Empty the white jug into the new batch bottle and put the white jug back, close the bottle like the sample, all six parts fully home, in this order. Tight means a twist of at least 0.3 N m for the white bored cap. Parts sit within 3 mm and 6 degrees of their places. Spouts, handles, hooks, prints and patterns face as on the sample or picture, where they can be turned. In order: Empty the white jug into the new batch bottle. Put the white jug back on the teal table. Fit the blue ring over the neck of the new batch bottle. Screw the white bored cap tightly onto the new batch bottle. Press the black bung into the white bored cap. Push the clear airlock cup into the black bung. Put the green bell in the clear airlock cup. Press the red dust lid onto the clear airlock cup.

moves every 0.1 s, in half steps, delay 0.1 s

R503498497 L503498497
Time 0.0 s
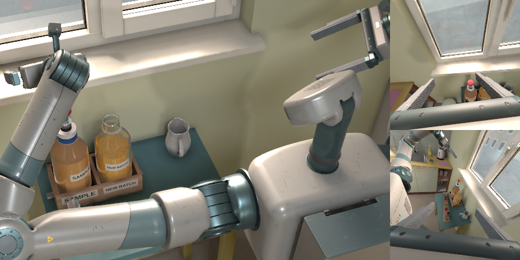C545 R578736552419558509501487599128e674749598 L416741538459559569588505548128e419748424

B499503500
B495513501
B491525502
R493498490 L493500490 B486537502
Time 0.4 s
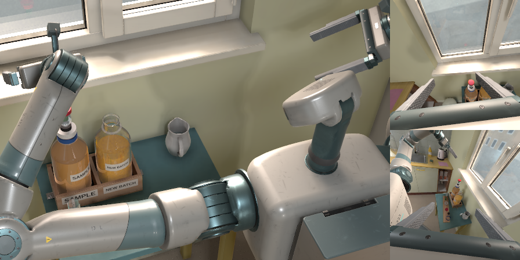C545 R577736551419558508501487599128e672748597 L414741536458559569588506548128e417748423

B483546503
B480553503
B479557504
B478559504
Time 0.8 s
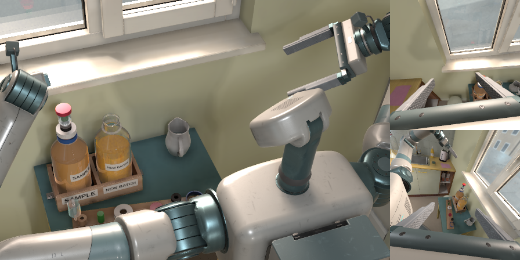C545 R557736535419558508500487599128e655748585 L395741519458559569587505549128e402748408

B479557503
B480553503
B483546503
B486537503
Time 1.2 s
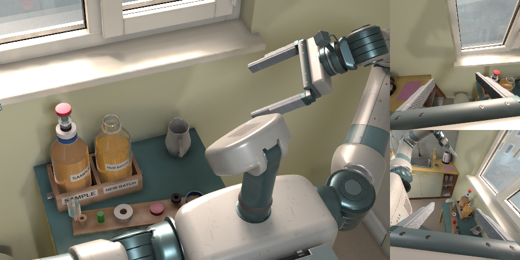C545 R536736518419558507499487599128e634749568 L374741500458559569587505549128e383748389

B490526502
R510500504 B495514501
hold
hold
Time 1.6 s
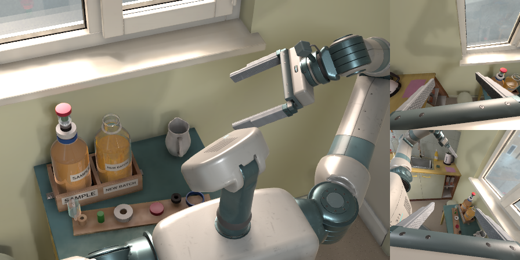C545 R528736511419558507499486599128e624749560 L366741492457559568587505550128e374746379

hold
hold
hold
hold
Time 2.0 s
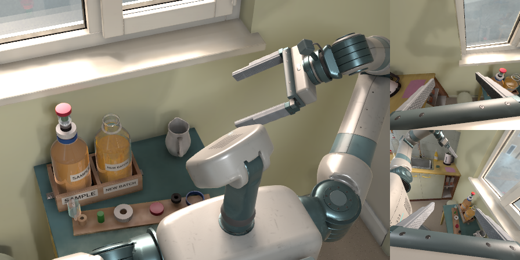C545 R529736512419558507499487599128e624749561 L367741494457559568587505550128e373748380

hold
hold
hold
hold
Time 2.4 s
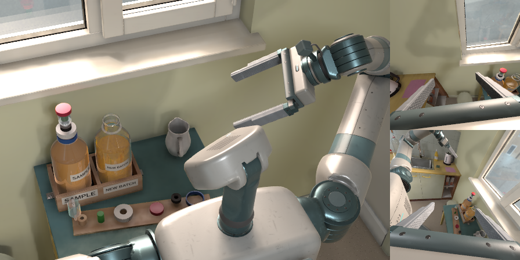C545 R529736512419558507499487599128e623749560 L367741493457559568587505550128e373748380

hold
hold
R500514508
R497534525
R494562548497500500500
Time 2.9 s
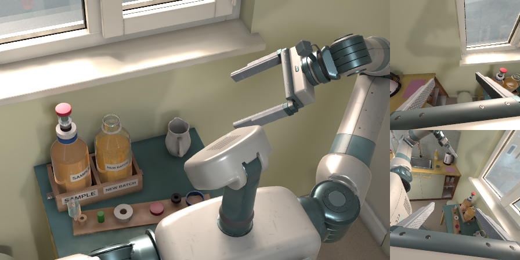C545 R528737512419558507499487599128e624749560 L367741493457559568587505550128e373748380

R491584565497500500496
R489600578497502500500
R489608583497502500496
R489610586
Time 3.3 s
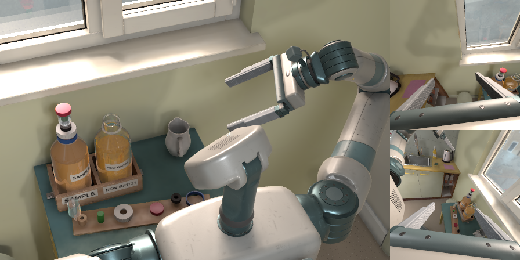C545 R526751524419558506499488599120e627766561 L367741493457559568587505550128e373748380

R491612588497502500496
R491612588
R492612589499502499497
R493612590499502499500
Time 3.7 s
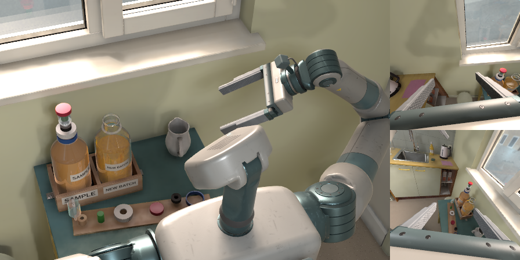C545 R524770538419558505499490600113e633788556 L367741493457559568587505550128e373748380

R493612590497502500496
R493612590497502500500
R493610590497502500496
R493610590499502499500
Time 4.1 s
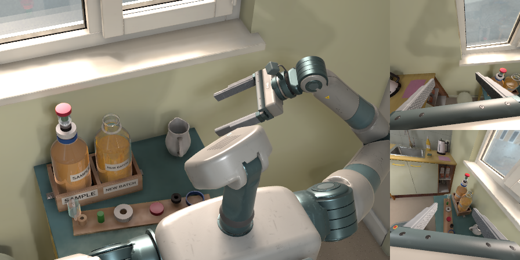C545 R523788553419558504499492600105e638806548 L367741493457559568587505550128e373748380

R493610590499502499496
R495610592499502499500
R495610592497502500496
R495610592497502500500
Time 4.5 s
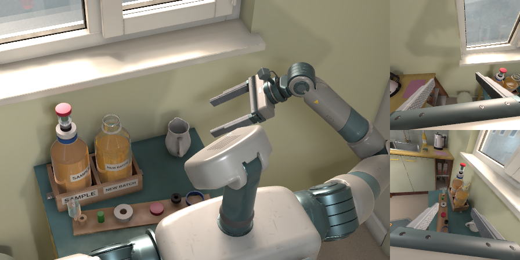C545 R521807569419559503499494600097e639817542 L367741493457559568587505550128e373748380

R495610592496502499497
R493610593
R493610593499504499500
R493610593499504499500
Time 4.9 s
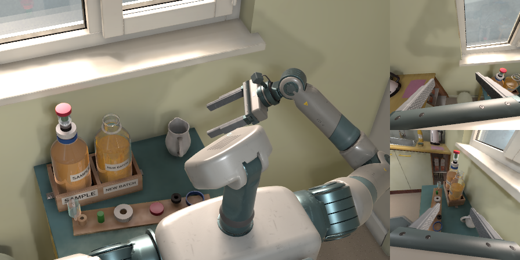C545 R520825584419559502500496600094e636825539 L367741493457559568587505550128e373748380

R495610592
R493610590499502499500
R491608590499502499500
R488608590497502500500
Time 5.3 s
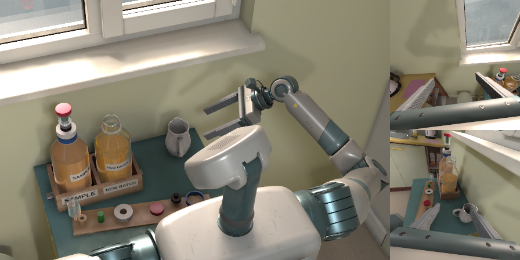C545 R519844599420560502500498600094e629831539 L367741493457559568587505550128e373748380

R486606586
R484598578499502499500
R480584565499502499500e426516519
R477566548
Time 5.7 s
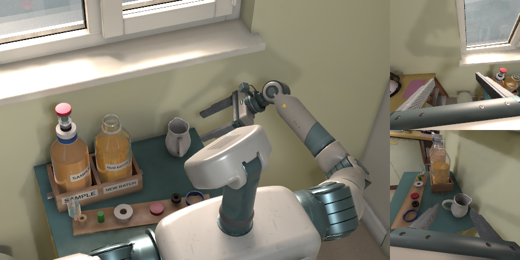C545 R517862613420560501501499600094e619834542 L367741493457559568587505550128e373748380

R477546531
R484524515
hold
hold
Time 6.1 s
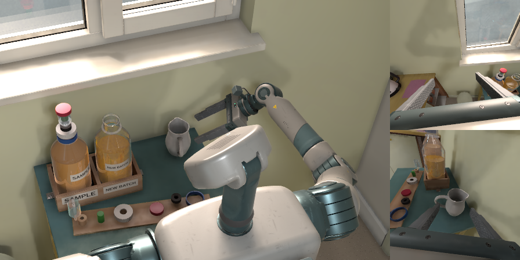C545 R513870618420560501501500600094e610836544 L367741493457559568587505550128e373748380

R500498500500502500500
hold
hold
hold
hold
